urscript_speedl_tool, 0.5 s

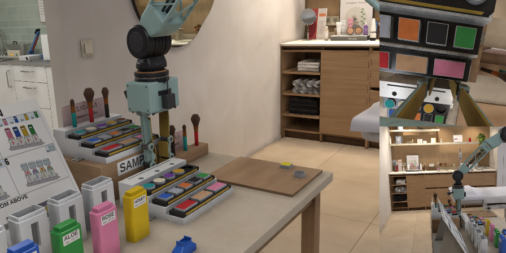R -104 410 1184, 1 100 0, 59 0 81, 42. Camera 455, -1 25 97, 100 5 0

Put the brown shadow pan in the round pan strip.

speedl(in_tool([-0.001, 0.001, 0.023, 0.00, 0.00, 0.00]), a=5)
rq_move(194)
